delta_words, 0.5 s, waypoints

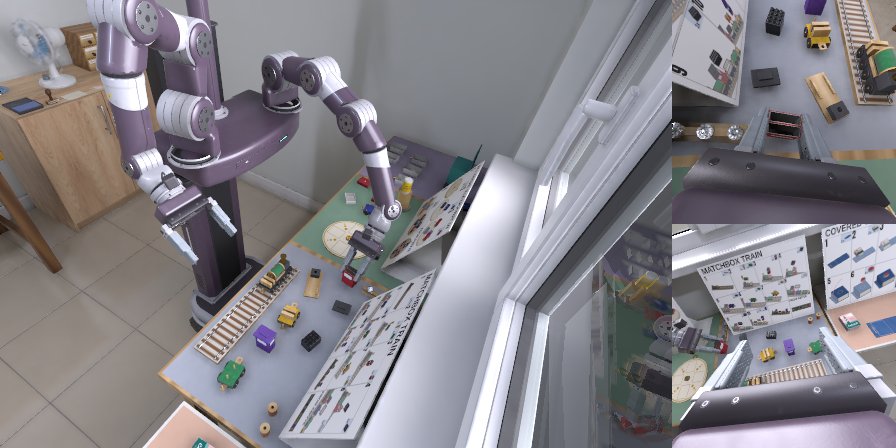R -212 577 536, 69 54 -48, -58 3 -81, 94. L 124 837 692, -42 73 -54, -78 1 63, 42. Base. Camera 891, 6 68 73, 100 -9 0

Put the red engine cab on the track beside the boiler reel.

R right 0 tipaway 0 L left 73 up 58 near 13 ccw 3 close 2 B500500500
